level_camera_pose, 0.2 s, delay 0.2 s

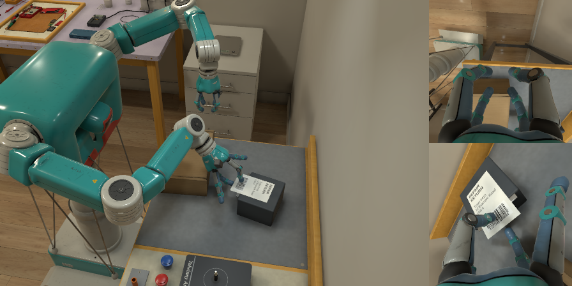R 67 853 757, 64 72 -28, -65 70 31, 26, tips 0 -20 123, 92 0 112, 0 20 123, -95 0 110. L -18 807 1068, 0 100 0, 78 0 63, 40, tips 0 27 123, 27 0 123, 0 -27 123, -27 0 123. Base. Camera 1735, 0 68 73, 100 0 0
R517713439564572472435570531026t500500500i500500500m500500500r500500500 L496702517500600500578500563040t500500500i500500500m500500500r500500500 B500500500

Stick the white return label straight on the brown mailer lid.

R519714438564572472435570531026i504500496r498500498 Lt500499500
